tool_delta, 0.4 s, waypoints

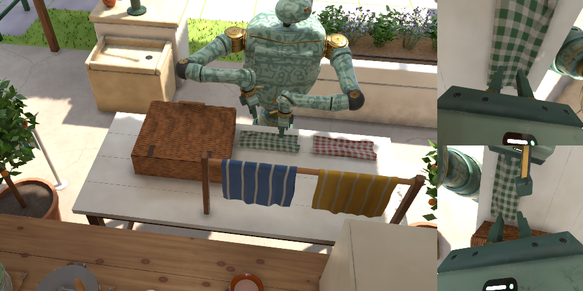R 159 1279 1399, 22 97 -4, 30 -11 -95, 28. L 303 1400 1389, -1 100 -2, 13 2 99, 28. Base. Camera 1474, 0 73 68, 100 0 0

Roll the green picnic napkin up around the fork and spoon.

R454545462486521464500 L527467510498500500500 B500500500
